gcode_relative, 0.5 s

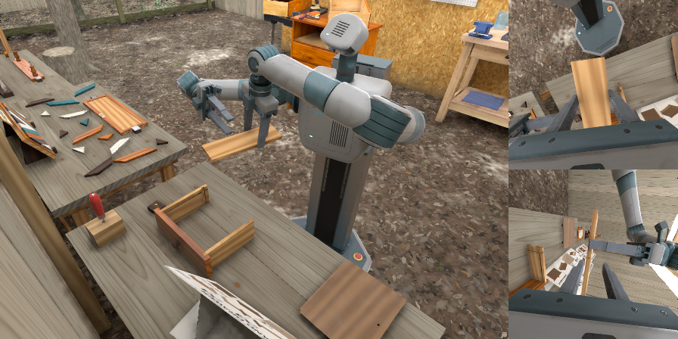R 434 -230 376, 31 93 -22, 7 21 98, 45. L 416 -141 355, -5 -16 -99, 39 91 -16, 71. Base. Camera 1135 360 911, -64 -45 -62, -57 82 0

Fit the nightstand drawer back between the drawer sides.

T1 G91 G1 X14.5 Y43.1 Z-9.0 A0.7 B-0.3 C0.2 S44.9
T2 G91 G1 X0.7 Y-2.0 Z6.0 A-0.2 B0.4 C2.0 S61.4
